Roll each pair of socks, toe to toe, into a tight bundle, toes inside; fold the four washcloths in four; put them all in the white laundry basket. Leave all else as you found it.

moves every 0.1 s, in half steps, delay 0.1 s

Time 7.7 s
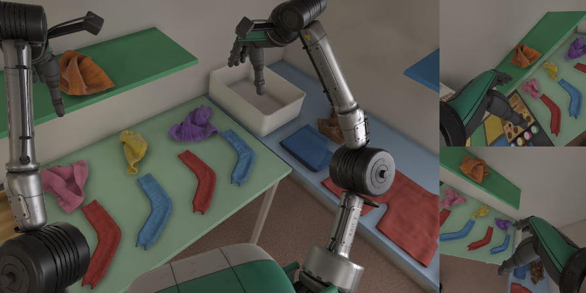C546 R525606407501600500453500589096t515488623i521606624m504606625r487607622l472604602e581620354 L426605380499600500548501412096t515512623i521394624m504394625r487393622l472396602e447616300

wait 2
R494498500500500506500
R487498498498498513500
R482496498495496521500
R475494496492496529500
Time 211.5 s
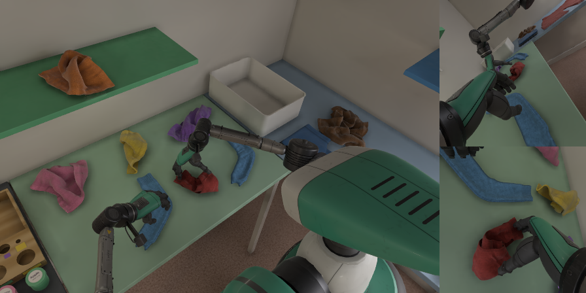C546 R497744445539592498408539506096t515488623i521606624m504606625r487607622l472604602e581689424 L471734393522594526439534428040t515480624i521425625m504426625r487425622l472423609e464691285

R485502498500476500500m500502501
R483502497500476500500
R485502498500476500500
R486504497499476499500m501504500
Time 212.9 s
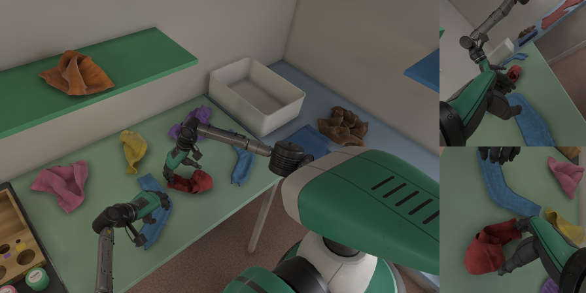C546 R489744444536592514413539469096t515488623i521606624m504607625r487607622l472604602e567684415 L471734393522594526439534428040t515480624i521425625m504426625r487425622l472423609e464691285

R506482500499508496500 Lt501492499i500503500m500502500r500504500l500504500
R506472503500512497500 Lt500497500i500503500m500503500
R506468503500512497500m500498501 Lt500498500i500501500m500501500r500505500l500505500
R508470503500512497500m500496501 L503498503t499501500m500501500r500501500l501501500
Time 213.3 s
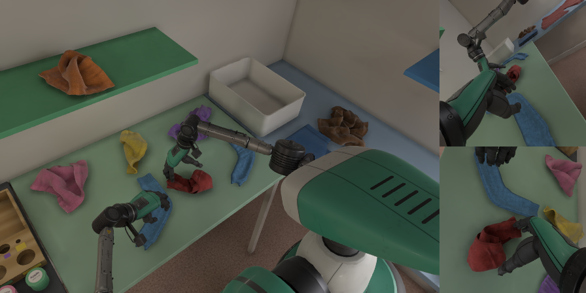C546 R490741445538592511412540473096t515488623i521606624m504610625r487607622l472604602e568683417 L470734393522594526439534428031t516475624i521428625m504428625r487429622l472427609e464691285

R507474502500514497500 L503500509t500497500i500504500m500505500r500504500l501503500
R507480504500520497500 L504500516
R510486507499526499500 L506500524501500499500t500496500i500504500m500505500r500504500l500504500
R511492509499530499500 L509498530503500497500t500501500m500501500r500502500
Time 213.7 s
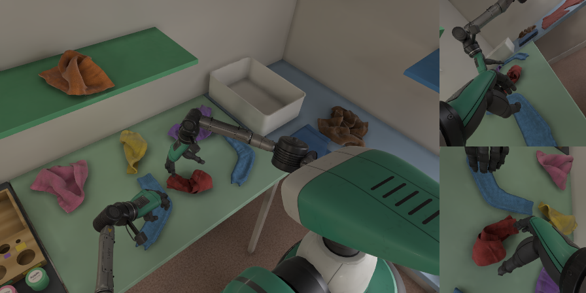C546 R491735445541591507411542483096t515488623i521606624m504607625r487607622l472604602e570682419 L471734395522594526439534428026t515473624i521431625m504432625r487433622l473430609e464692287

R511496506499530496500 L510498534504500496500t500496499i500502500m500501500r500502500l500503500
R511494506499530496500 L509498536t499500500i500501500m500501500l500501500
R511494506500532497500 L509498539503500497500t500497500i500504500m500504500r500502500l500502500
R512496508500532497500 L509498539503500497500t500501500i500501500m500501500
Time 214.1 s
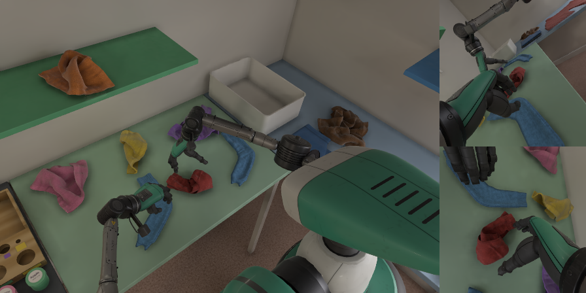C546 R494734447543590497410543503096t515488623i521606624m504607625r487607622l472604602e573682421 L473734402524593528440537429021t515471624i521434625m504434625r487435622l473434609e465694293

R512496508500532497500 L510498537503498497500t501495499i500503499m500502499r500503500l500503500
R511494506500530497500 L510498537504498499500t500498500i500503500m500502500r500502500
R511494506499530496500 L510498537504500499500i500501500m500501500r500503500l500503500
R512496508499530496500 L510498537503500497500t500502501i500499501l500501500
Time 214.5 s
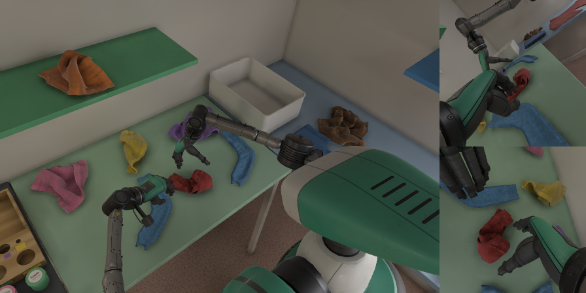C546 R496733448543589486414545524096t515488623i521606624m504607626r487607622l472604602e576683423 L474734410526592530441540430016t515468624i521437625m504437625r487438622l472436609e466695300

R512496508500532497500e512496510 L510498537503500497500t500497500i500504500m500504500r500502500l500502500
R511498506499532499500 L510500537503500497500t500496500
R510498505499530499500 L509502539503500497500t500498500i500501500m500501500r500501500l500502500
R507502502499526496500 L509508539503500497500t500494498i500502499m500501499r500501500
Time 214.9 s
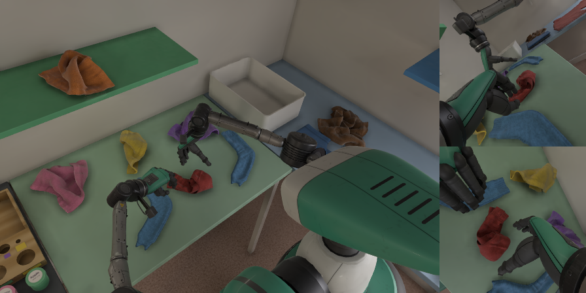C546 R498732449540588476423547543096t515488623i521606624m504606626r487607622l472604602e578683425 L476734418528591532442543431011t515467624i521440625m504440625r487440622l472438609e468697308

R504506499499520496500 L510514537506500497500t500498500i500502500m500502500r500501500l500501500
R500512497499518499500 L511518539506498497500t500498500i500502500m500501500r500501500
R499514496499518499500 L510520540503498497500t500503501i500499500r500501500l500501500
R499514493499516499500 L510520540503500497500t500501500i501500500
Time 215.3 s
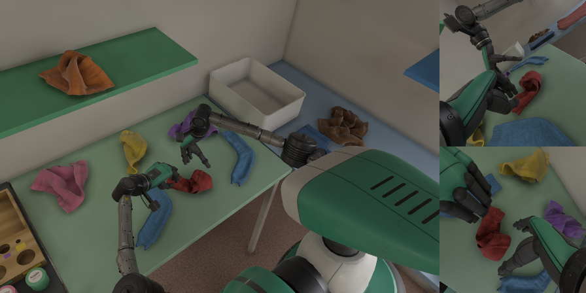C546 R499733449537587468432548555096t515488623i521606624m504607626r487607622l472604602e579684425 L478736427530589535443546432006t515463624i521442625m504442625r487442622l472440609e471699317

R499512493499516499500 L510520540504500499500t500496499i500503500m500502500r500501500l500501500
R500512494499518499500 L509520536504500499500t500498500i500503500
R500512494499518499500 L507518531503500497500t500498500i500501500m500501500
R499514493499512499500 L506516524503498497500t500502501i500500501m500501500
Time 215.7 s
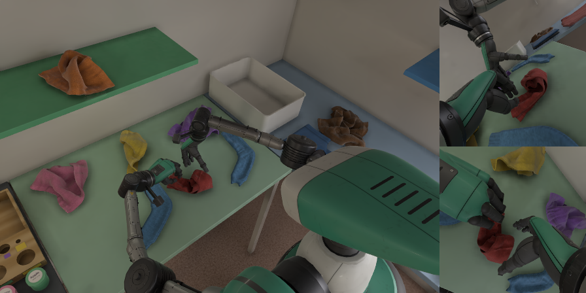C546 R499736447533587463441550563096t515488623i521606624m504607626r487607622l472604602e578685424 L480741436532587537444549433003t515462623i521443625m504443625r487443622l472441609e476700327

R499514493499508499500 L508516517t500499500i500501500
R499512493 L504516510t500494498i500504498m500502499
R500510492500504500500 L503514506t500500501i500500499m500500501
R500510492500504500500 L501512504t500502501m500499501
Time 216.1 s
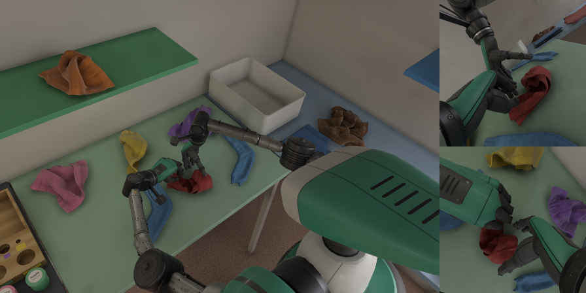C546 R498739446531586460446551567096t515488623i521606624m504607626r487607622l472604602e578687423 L482745440533586538445550434001t515461624i521445625m504444625r487443622l472441609e480700332

R500512494500504500500 L503512503i500498501
R500508494500504500500 L501508501
hold
hold
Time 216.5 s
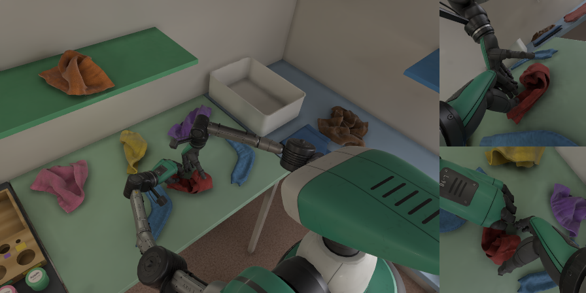C546 R498742444530586459448551568096t515488623i521606624m504606626r487607622l472604602e579688423 L482747440533586538445550434004t515463625i521444625m504443626r487443622l472441609e482700334

hold
L500500500
L500502500
L500502500
L501502499
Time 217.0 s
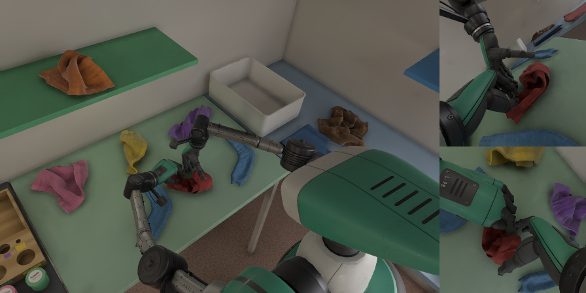C546 R498742444530586459448551569096t515488623i521606624m504607626r487607622l472604602e579688423 L482748441532586538445550433004t515463625i521444625m504443626r487443622l472441609e482700334

L501502499
L500502500
hold
hold
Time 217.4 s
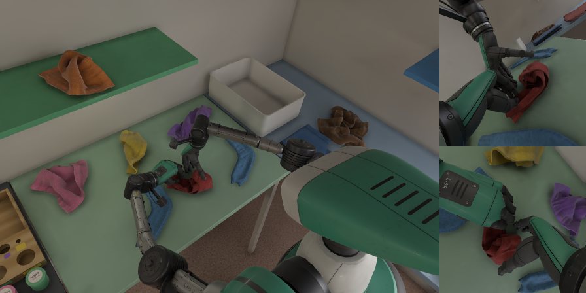C546 R498741444530586459448551569096t515488623i521606624m504606626r487607622l472604602e579688423 L482748440533586538445550433004t515463624i521444625m504443626r487443622l472441609e482701334

hold
R502500496
R503498492 L499502499
R508498485
R511496476503500500500 L501502499
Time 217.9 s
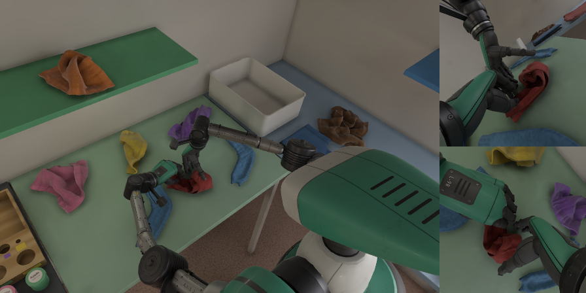C546 R499741443530586459448551569096t515488623i521606624m504607626r487607622l472604602e579689423 L482748440533586538445550434004t515462624i521444625m504443626r487443622l472441609e482701334

R514496471 L501502499
R515496467e524506511 L500504500
R514496468
R514494471500502500500
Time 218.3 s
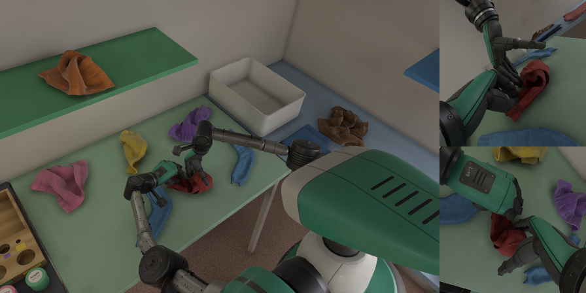C546 R502741437530587460448549569096t515488623i521606624m504606626r487607622l472604602e584691425 L482749440533586538445550434003t515461624i521444625m504443626r487443622l472441609e483701334

R514494474 Lt499502500
R514494474500504500500 L500502500
R514494474 L500504500t499503500
R515494472499502499500 Lt499504501
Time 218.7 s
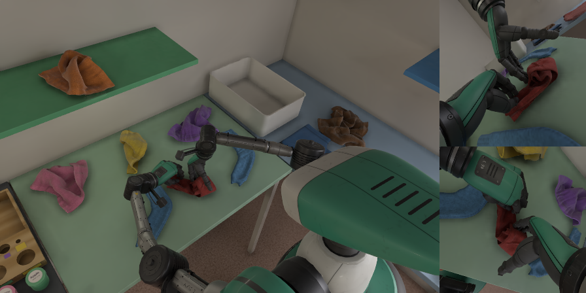C546 R505740431528587460449549571096t515488623i521606624m504607626r487607622l472604602e588692427 L482749440533586538445550434002t515461623i521444625m504443626r487443622l472441609e483701335

R515496472499504499500
R517498471499506499500 Lt499505502
R520498468500506500500
R521496470500506500500 Lt499506502
